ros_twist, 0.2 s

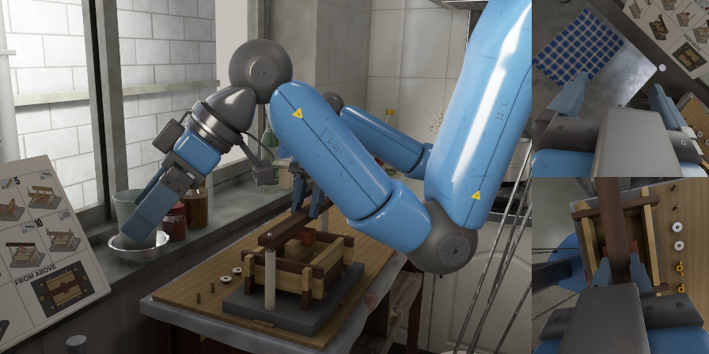R 432 18 184, 3 45 -89, 100 -5 1, 29. L 476 465 305, 55 34 -76, 53 -85 0, 94. Base. Camera 97 915 496, 42 -88 -24, -90 -43 1

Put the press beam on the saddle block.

right_twist: {linear: {x: 0.000, y: -0.001, z: -0.024}, angular: {x: 0.00, y: 0.00, z: 0.00}}
right_gripper: {position: 0.000}
left_twist: {linear: {x: 0.000, y: 0.000, z: 0.000}, angular: {x: 0.00, y: 0.00, z: 0.00}}
left_gripper: {position: 0.094}
cmd_vel: {linear: {x: 0.000, y: 0.000}, angular: {z: 0.00}}
